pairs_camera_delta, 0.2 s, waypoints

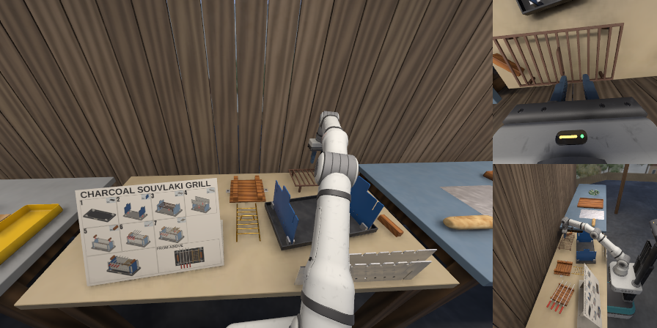R 368 -17 867, 0 81 58, -100 1 -3, 30. Base. Camera 597, 0 -84 -54

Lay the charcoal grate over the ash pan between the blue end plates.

position x=+29 y=+2 z=-9 rotation rx=+3.5 ry=-0.1 rz=+0.0 | base forward=+0 left=+0 turn_left=+0.0
